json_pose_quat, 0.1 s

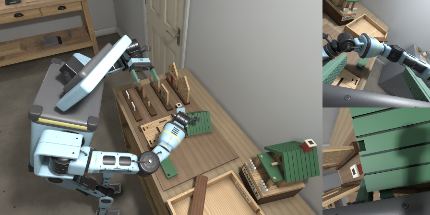R 591 154 905, 17 71 -68, 12 -70 -71, 12. L 390 129 1216, 34 -85 -41, -79 -50 37, 110. Base. Camera 397 -718 1923, 5 68 -73, 100 -7 0
{"right": {"position": [0.591, 0.154, 0.905], "rotation": [0.387, -0.916, -0.021, -0.103], "gripper": 0.012}, "left": {"position": [0.390, 0.129, 1.216], "rotation": [0.391, 0.777, -0.315, 0.380], "gripper": 0.110}, "base": [0.000, 0.000, 0.000]}

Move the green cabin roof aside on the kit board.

{"right": {"position": [0.592, 0.148, 0.917], "rotation": [0.387, -0.916, -0.022, -0.105], "gripper": 0.000}, "left": {"position": [0.400, 0.135, 1.206], "rotation": [0.380, 0.783, -0.328, 0.368], "gripper": 0.099}}
